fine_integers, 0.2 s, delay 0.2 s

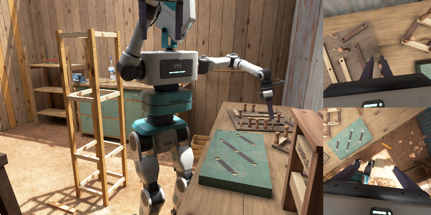R 405 -242 544, 0 0 -100, 0 -100 0, 128. L 343 556 94, 20 17 -97, 64 -76 0, 25. Base. Camera 1126 -659 515, -83 48 -27, 50 87 -1
40535,-24154,54355,-31414,0,-3,12800,34284,55565,9387,-28449,-10397,-3703,2547,0,0,0

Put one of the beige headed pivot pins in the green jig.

40534,-24143,54356,-31416,0,1,12800,35234,56320,4767,-28453,-10389,-3715,2552,-15,-1,0
